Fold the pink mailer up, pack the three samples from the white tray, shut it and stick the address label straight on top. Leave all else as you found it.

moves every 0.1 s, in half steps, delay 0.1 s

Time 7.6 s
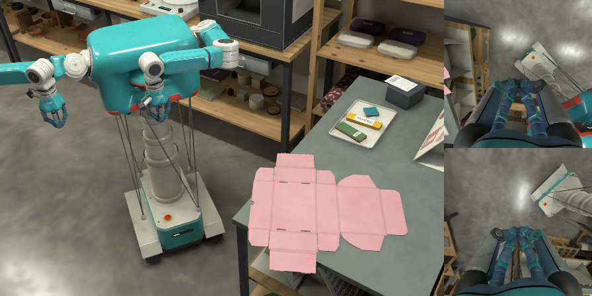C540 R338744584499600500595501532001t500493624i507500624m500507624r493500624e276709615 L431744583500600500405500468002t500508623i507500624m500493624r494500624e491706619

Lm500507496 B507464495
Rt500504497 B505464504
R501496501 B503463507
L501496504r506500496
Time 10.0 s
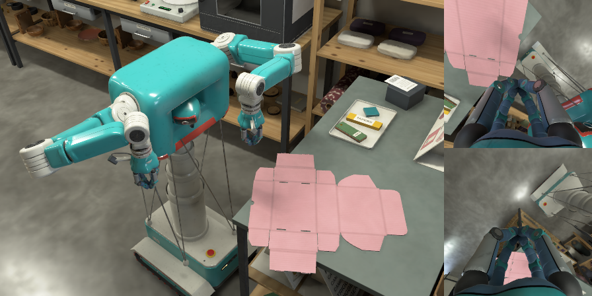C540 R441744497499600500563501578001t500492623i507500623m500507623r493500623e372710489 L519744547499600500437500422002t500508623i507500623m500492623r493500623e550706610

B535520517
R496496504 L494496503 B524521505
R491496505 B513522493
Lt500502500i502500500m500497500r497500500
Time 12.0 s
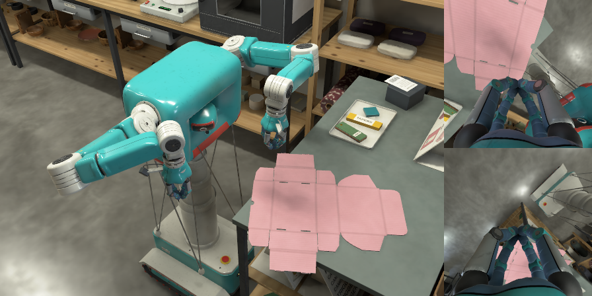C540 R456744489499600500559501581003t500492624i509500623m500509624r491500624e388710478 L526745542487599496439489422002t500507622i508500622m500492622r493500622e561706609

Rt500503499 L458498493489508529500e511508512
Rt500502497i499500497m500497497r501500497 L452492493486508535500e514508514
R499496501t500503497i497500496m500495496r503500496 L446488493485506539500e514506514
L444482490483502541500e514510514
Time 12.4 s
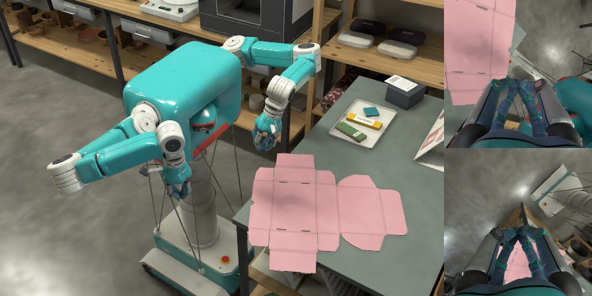C540 R456745489499600500559501581002t500492623i508500623m500508623r492500623e388710478 L517745540466594489440470426002t500507622i508500622m500492622r493500622e563707610

L442474489480500546500e517512517
L444464487479498550500e517512517
L449456487480494552500e518512522
Rr503500499 L457448483480488555500e518512522
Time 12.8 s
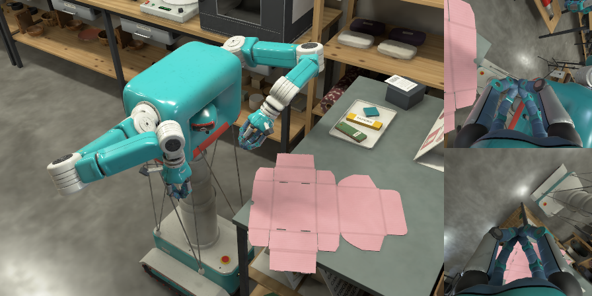C540 R456744489499600500559501581001t500493622i508500621m500507622r492500621e388710478 L503737536433570475459438433002t500507622i508500622m500492622r493500622e567709615

Ri497500499 L467440479479482556500m500505498e518514522
Rt500503499 L482434476480476558500e519516526
L499436470483470555500e518518524
L519434465485464553500e518518527
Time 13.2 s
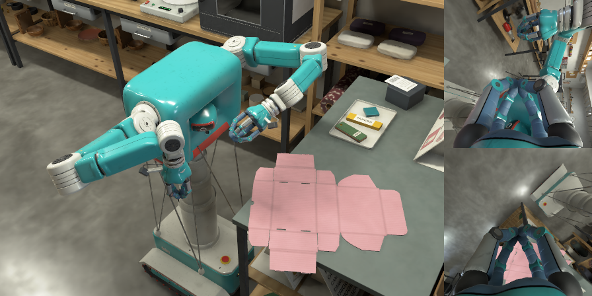C540 R456744489499600500559501581001t500493623i508500622m500507622r492500622e387710479 L498724531418538457495421439002t500507622i508500622m500492622r493500622e570711619

Re499496501 L538438464487458553500e519516529
L558446462492450549500e519516529
Rm500496498 L580458460497444547500e518518530
R500496500 L598464464499440542500e518514533
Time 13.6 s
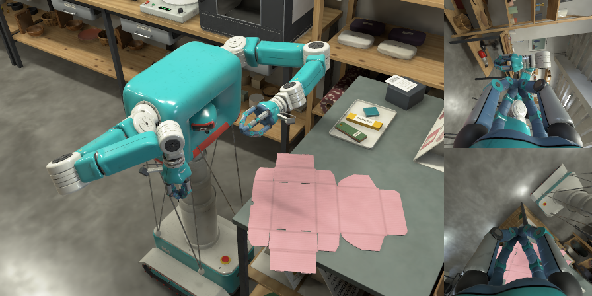C540 R456744489499600500559501581001t500493623i508500622m500507622r492500622e387709479 L512710521434501425550426455002t500507622i508500622m500492622r493500622e575715627

Rt500503498 L614478472503436538500e516514534
L626490482510436534500e515514536
L635504493516434532500e513512534
L636518509521436527500e513514537
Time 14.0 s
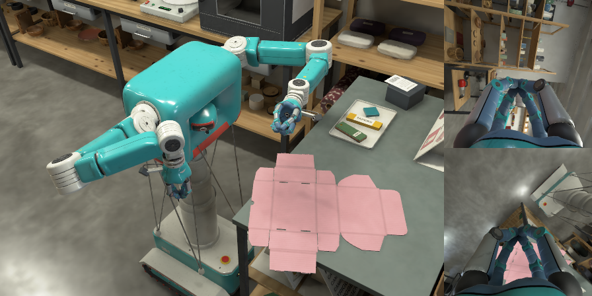C540 R456744489499600500559501581001t500493622i508500622m500507622r492500622e387709479 L540709516477495403582446483002t500507622i508500622m500492622r493500622e578718635

L632526526523438525500e510510534
Rt500504499 L626538540531440523500e510508537
Rm500495498 L613544552536446521500e509506536
L597552565539452518500e508506534
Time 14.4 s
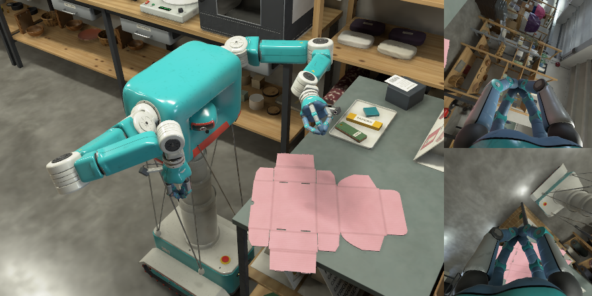C540 R456744489499600500559501581001t500493623i508500622m500507622r492500622e387709479 L565716522516513402591461509002t500507622i508500622m500492622r493500622e580719641

L583554576541458517500e506508533
L567556582543464517500t500497499e505506531
L550554588545468515500e504500530
L536550590546474514500e504500530
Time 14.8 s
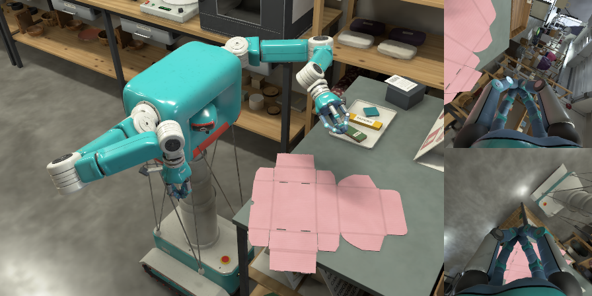C540 R456744489499600500559501581000t500494623i508500622m500507622r492500622e387709479 L584731542540549423591467526002t500507623i508500622m500492622r493500622e581721650

L525548590545480515500e502502526
L516542587544484514500e502502526
L508532584539488512500e501502521
L502528578536492512500e501504521
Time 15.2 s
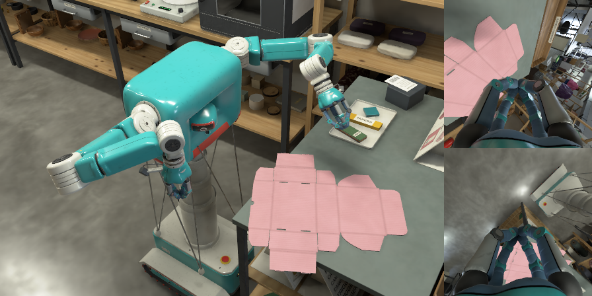C540 R456744489499600500559501581000t500494623i508500622m500507622r492500622e387709479 L588740559542572445591467527002t500507623i508500622m500492622r492500622e582721655

Rm500495498 L497522569534494512500e501502518
L496516562529496511500m500505498e500496514
L494512555525498509500e500502514
L493506545520498506500e500504508
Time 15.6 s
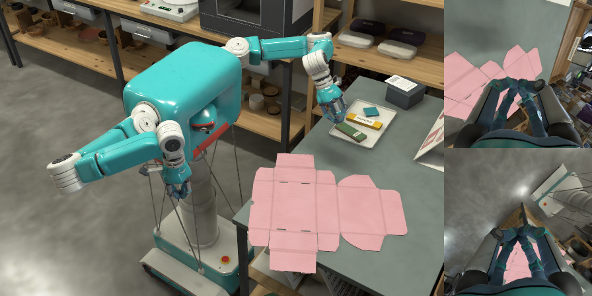C540 R456744489499600500559501581000t500493623i509500622m500507623r491500622e387709479 L587746576537587467593469522001t500507623i508500622m500493623r492500622e582722660

L495504535515498505500
L495502524513500505500
L497498514
L498498507503500500500
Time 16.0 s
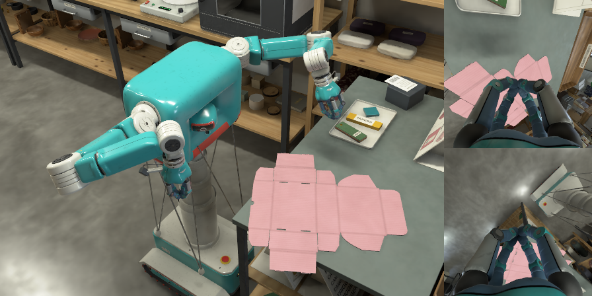C540 R456744489499600500559501581000t500493623i509500622m500507623r491500622e387709479 L586747582534591475593470520001t500507623i508500622m500493623r492500622e582721662

hold
hold
hold
R500498503
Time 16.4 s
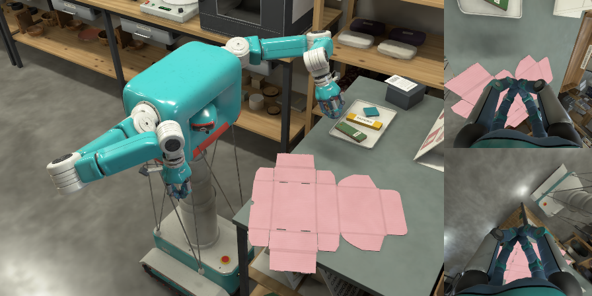C540 R456744489499600500559501581000t500493623i509500622m500507623r491500622e387709479 L586747582534591475593470520001t500507623i508500622m500493623r492500622e582721662

R504500507503500497500
R511500512509498495500
R516502520512496492500m500495497
R525502529516496488500e504506496
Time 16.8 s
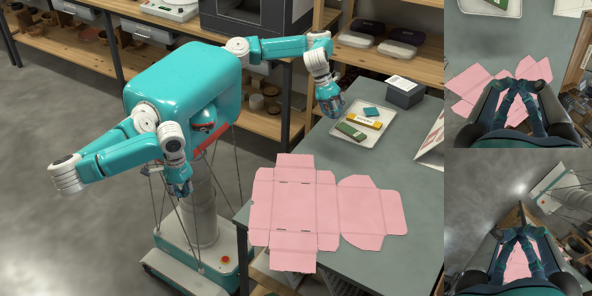C540 R459745492503600505558494582000t500493623i509500622m500507623r491500622e388711478 L586747582534591475593470520001t500507623i508500622m500493623r492500622e582721662

R530502535519496485500e503504497
R536500540524496482500m500495498e507506496
R541498549529496481500e510510493
R547492555533498477500e511508495
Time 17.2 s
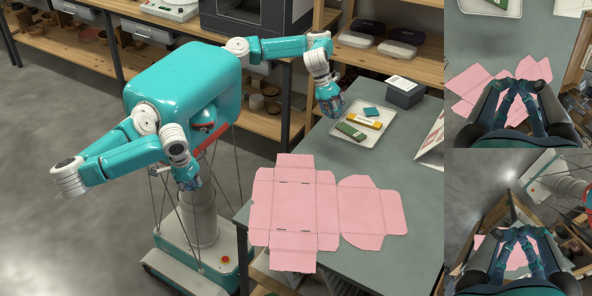C540 R467746501515596522553473580000t500493623i509500622m500507623r491500622e390712477 L586747582534591475593470520001t500507623i508500622m500493623r492500622e582721662

R551486559536498474500t500504498e510514493
R552478561539500474500m500494497e512514492
R555472564544502474500e513518490
R556462565549506473500e514518492 Lm500505498
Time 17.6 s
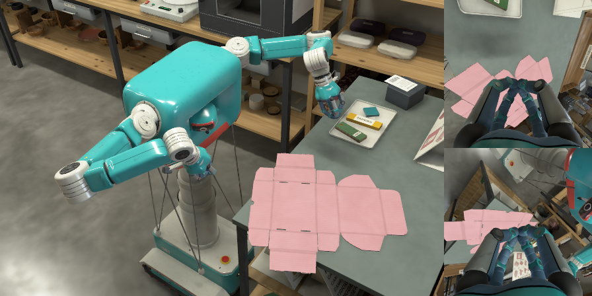C540 R479742515532581549545442568000t500494623i509500622m500506623r491500622e393715475 L586747582534591475593470520001t500507623i508500622m500493623r492500622e582721662

R559452562550508472500e517516492
R561442555553512472500r504500498e517516492
R562436548556516474500e519520491
R564430536559520477500i496500498e521520491
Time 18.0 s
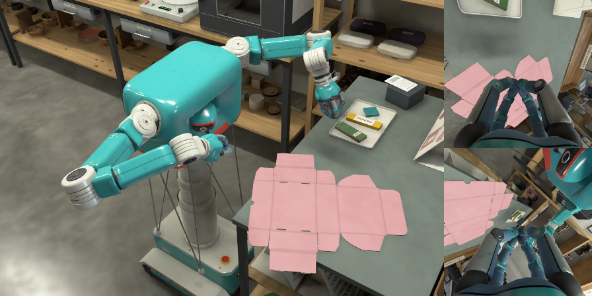C540 R491731526549553569536415540000t500494623i509500622m500506623r491500622e396718473 L586747582534591475593470520001t500507623i508500622m500493623r492500622e582721662

R565428521560524479500e523520492
R565430507558528483500e523518492 Le500500500
R567436492560532487500e527518491
R570442475561536492500e528518492
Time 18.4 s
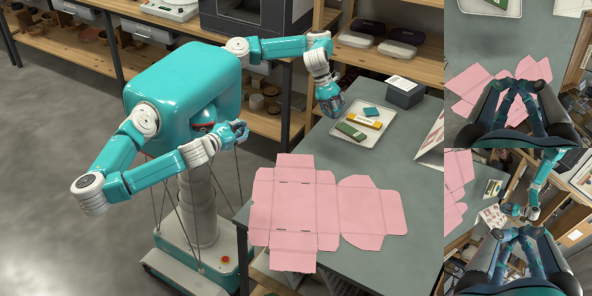C540 R506715530567513573526404493000t500494623i509500622m500506623r491500622e402722471 L586747582534591475593470520001t500507623i508500622m500493623r492500622e582721662

R570448458560540496500
R571454444555544500500
R568460430551548501500
R566468418548550504500e537510495
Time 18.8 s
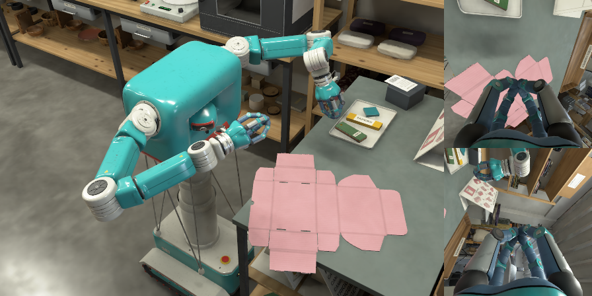C540 R523704519586484548514416447000t500494623i509500622m500506623r491500622e409726470 L586747582534591475593470520001t500507623i508500622m500493623r492500622e582721662

R562482411545550510500e540514495 Lt500496499
R556498411542550518500e544512497
R549516418538548525500e545508498 Li496500498
R539534427533544532500e544506500 Lt500497498
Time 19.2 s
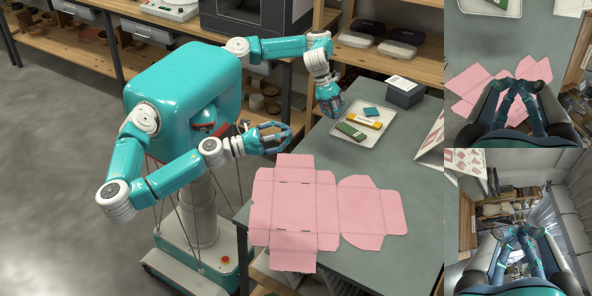C540 R538703497599486503494442419000t500494623i509500622m500506623r491500622e420728469 L586747582534591475593470520001t500507623i508500622m500493623r492500623e582721662

R528550440530540538500e542502501
R518560455529536542500e544502502
R508566470524532546500e541500502
R499570482520526547500e541496505
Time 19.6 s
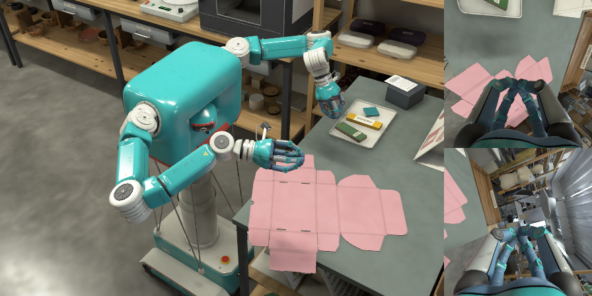C540 R542715487597514479487456411000t500494623i509500622m500506623r491500622e427729469 L586747582534591475593470520001t500507623i508500622m500493623r492500623e582721662

R490568493517520550500e538494505
R483566502514516550500e539494507
R474560511512512550500e537498507
R470552515510508548500e534498506 Lm500506497
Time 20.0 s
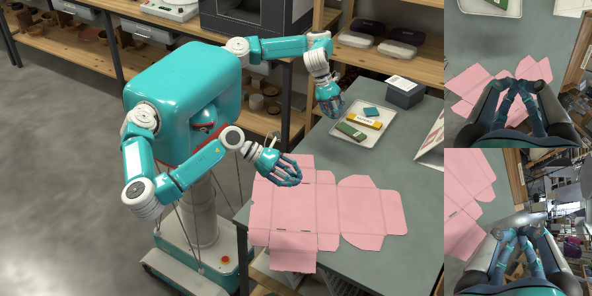C540 R539733486578555470490464407000t500494623i509500622m500506623r491500622e437728470 L586747582534591475593470520001t500507623i508500622m500493623r492500623e582721662

R467544520507504545500e532494508
R466536522505502543500e530492508
R466530522505500540500e525496506
R466522519505500537500e521498505
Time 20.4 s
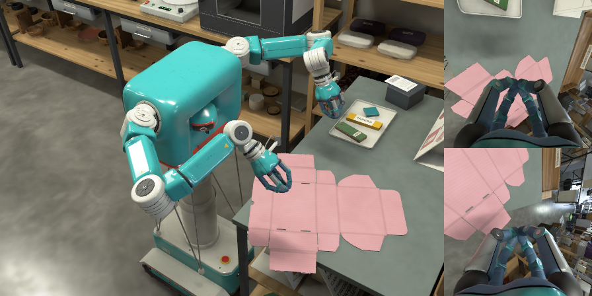C540 R533742489559576471498466406000t500494623i509500622m500506623r491500622e442727472 L586747582534591475593470520001t500507623i508500622m500493623r492500623e582721662

R467516518503498533500e520494506
R471510516502496526500e517496506
R476508515501498521500
R481506509500498517500
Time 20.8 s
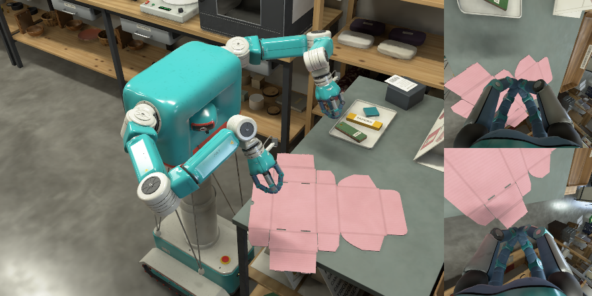C540 R525747494539588475508469405000t500494623i509500622m500506623r491500622e447726473 L586747582534591475593470520001t500507623i508500622m500493623r492500623e582721662

R487502507500498511500
R491498505501498507500
hold
hold
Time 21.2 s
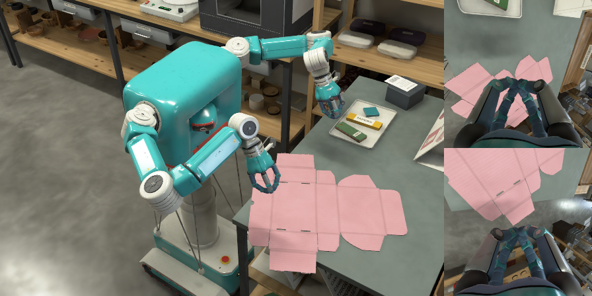C540 R523747495534591475511470405000t500494623i509500622m500506623r491500622e448726473 L586747582534591475593470520001t500507623i508500622m500493623r492500623e582721662

hold
R527522485e504494502 L482536490
R556544469r505500498e517504506 L465576478
R569554462e531518512 L461592474
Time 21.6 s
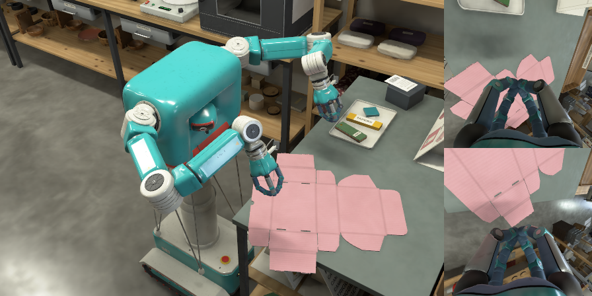C540 R529752491534591475511470405000t500494623i509500622m500506623r492500622e450725474 L583756579534591476593470520001t500507623i508500622m500493623r492500623e582725660

R569554462i495500498 L461590474
R565550463 L460588475
R566550465500500497500 L461582476
R567552463 L476550487
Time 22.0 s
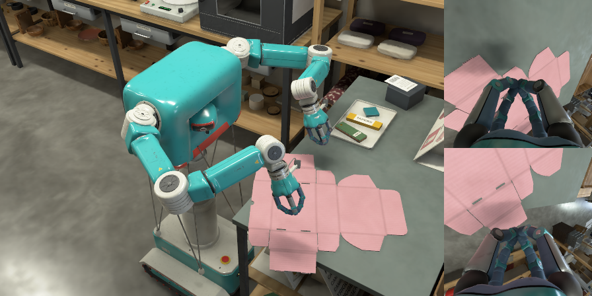C540 R545764483534591476511470405000t500494623i508500622m500506623r492500622e458731478 L575775574534591476593470520001t500507623i508500622m500493623r492500623e581737653

R567552463 L492514497
R566550465
R563546468
R539530480
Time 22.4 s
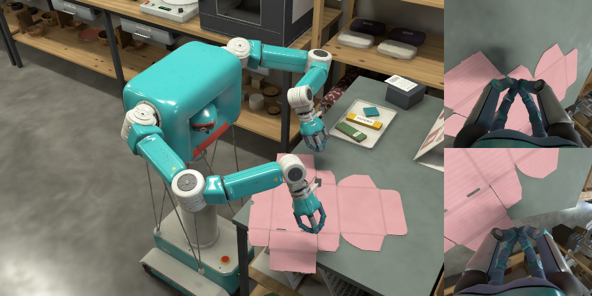C540 R557775475534591475511470405000t500494623i508500622m500506623r492500622e466735483 L574778573534591476593470520001t500507623i508500622m500493623r492500623e581738653

R513508493 L499498501
Rr504500498 Li495500498
hold
R499496501500502500500
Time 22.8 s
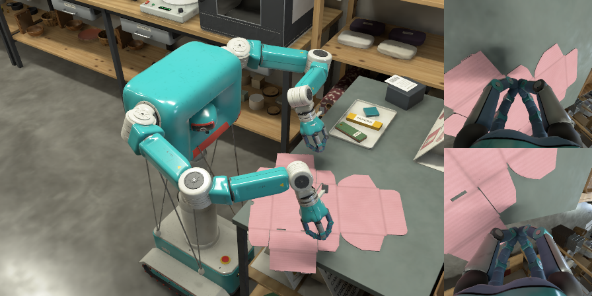C540 R561778474534591475511470405000t500494623i508500622m500506623r492500622e470736487 L574778573534591476593470520001t500507623i508500622m500493623r492500623e581738653

hold
R503518497i496500498 L501518501
R512556489 L504556502
R514578486 L506578500
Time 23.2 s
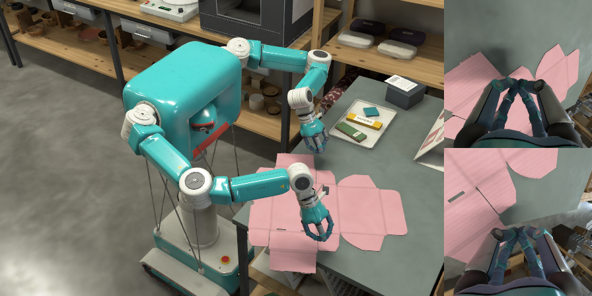C540 R562784472534591475510470405000t500494623i508500622m500506623r492500622e471739488 L574784573534591476593470520001t500507623i508500622m500493623r492500623e580741653

R510568488 L504568499
R504548493 L501548501
R500530497 L499530501
R499520501 L497520500
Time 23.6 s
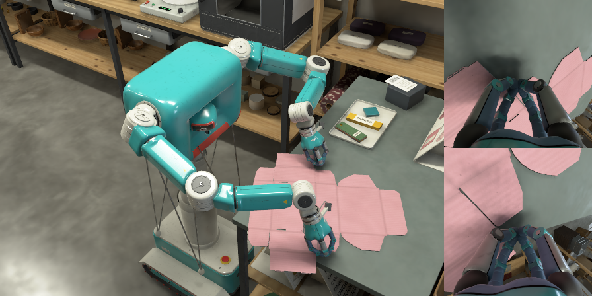C540 R563796470534591475510470405000t500494623i508500622m500506623r492500622e473744491 L575796573534591476593470520001t500507623i508500622m500493623r492500623e579747654

R497516503 L497518500
R497512503 L496512501
Rt500509495i488500493m500486492r512500493 L497510503
Rt500520485i471500477m500470475r528500477 L499510501m500504498
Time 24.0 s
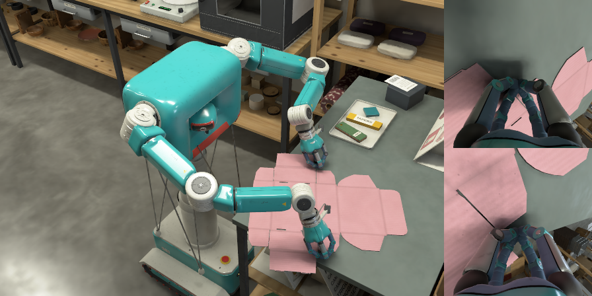C540 R563797471535590474510469405000t500495622i508500622m500506623r492500622e473745492 L575797573535590475593470520000t500507623i507500622m500494622r492500623e579748654

Rt500529474i461500458m500460456r539500459 Li497500499
Rt500530472i461500456m500460453r539500456
R494504500t500529473i461500457m500461454r538500458 L494508500
R489502505r538500458 L489504497m500503499
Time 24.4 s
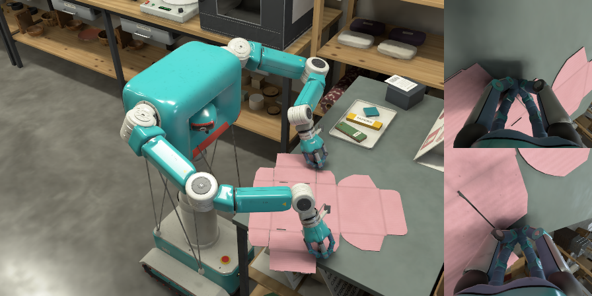C540 R563798471535590475510470405000t500496621i506500621m500504622r494500621e473746492 L575797573535590475593470521000t500507623i507500622m500494622r492500623e579749654

R483502511 L483502494r504500498
R478502515 L480500494
R471502519r539500458 L487502501i497500498m500503498
R464502523t500527476i463500462m500463459r537500463 L497502508i497500498
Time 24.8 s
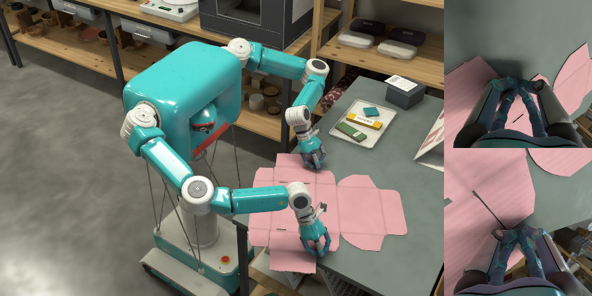C540 R560798473535590475510470405000t500496621i506500621m500504622r494500621e470746489 L572797571535591475593470520000t500507623i507500622m500494622r492500623e578749652

R453502529t500522482i469500472m500468469r531500472 L502502517
R445502535t500528473i462500458m500462455r538500458 L508502523i498500499
R442504538m500461454e453508473 L509502524
R441504540e454504475 L508502523
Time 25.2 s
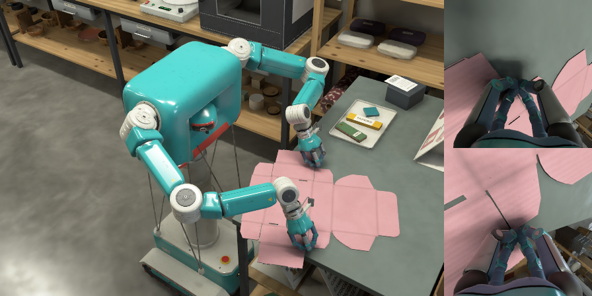C540 R551798480535590475510470405000t500496621i506500621m500504622r494500621e462749484 L573797575534591475593470520000t500507623i507500622m500493622r492500623e579749655

R441504540 L507502521i498500499
R442502541 L507502521m500503499
R442502544t500529473i461500457r539500458 L505502520
R442504544 L505502517
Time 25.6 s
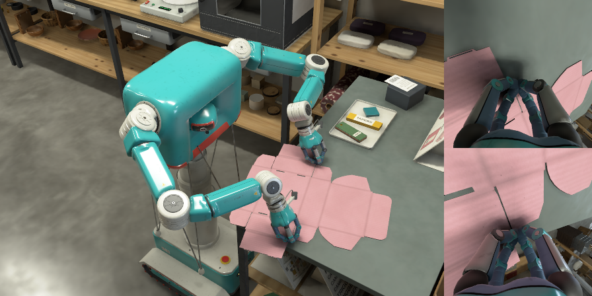C540 R538798489535590475510470405000t500496621i506500621m500504622r494500621e451750479 L575797579535591475593470520000t500507623i508500622m500494622r492500623e579748660

R447504543 L504502516
R451502538 L504502516
R457502536 L502502514i498500499
R465502530 L500502511
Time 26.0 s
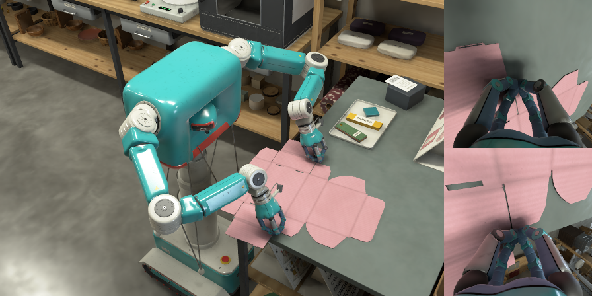C540 R528798497535590475510470405000t500496621i506500621m500504622r494500621e445752477 L576797582534591475593470520000t500507623i508500622m500494622r492500623e579747663

R474502522 L500502508m500502499r503500498
Re494498497
hold
hold
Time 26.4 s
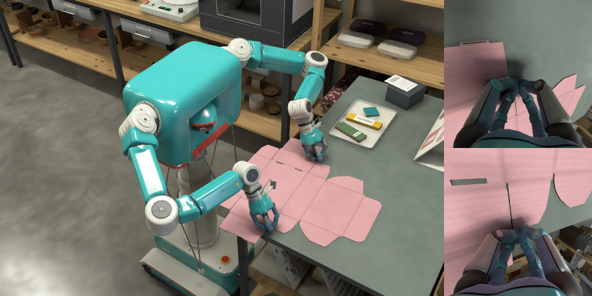C540 R525798500535590475510470405000t500496621i506500621m500504622r494500621e444752477 L576797582534591475593470520000t500507623i508500622m500494622r492500622e579747664

R497476491500498500500t500528474i461500458m500461455r539500458 L496478501
R498452477503496497500t500518484i471500473m500470471r529500473 L487456501503500503500
R504440463512488489500t500497497i496500494m500496493r504500494 L458452499506500506500r504500498
R505444453519478479500t500481501i517500501m500518500r483500501 L425466500510502510500
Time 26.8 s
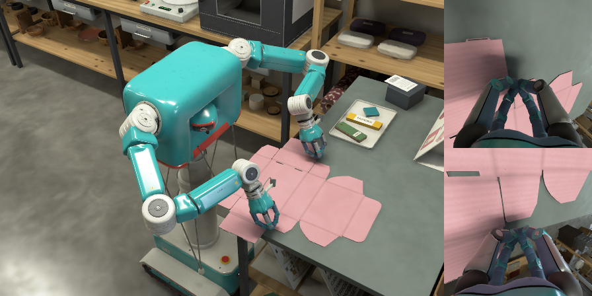C540 R525790496539590480513473405000t500495621i506500621m500505622r494500621e440748474 L572791582532592477594472520001t500507623i508500622m500493622r492500622e580744662

R510448444525470468500t500480502i519500502m500521501r481500502 L407474501512502513500
R511454439529464461500m500518503 L402476502512502516500m500503498
R514456442531466457500 L402478502512502516500e494490436
R518458447531468454500r496500501 L401482500514504514500e496476432
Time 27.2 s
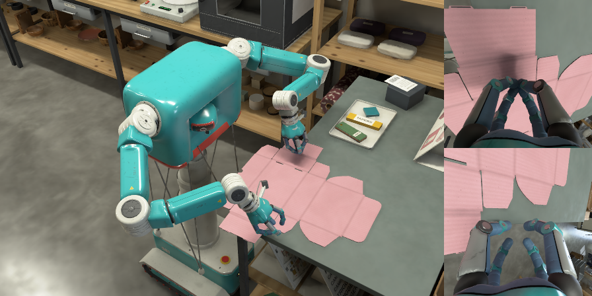C540 R528779483563577509530486406035t500475623i524500623m500524623r476500623e423746471 L551786583522597485597481516001t500507623i508500622m500493622r492500622e579743649

R525468460535474456500 L402490496512504513500e493466426
R530480474542480463500 L404498489511504514500e485482423
R538492491552484470500 L406506479511506514500
R542498504556486474500 L407514472511508514500e468506420
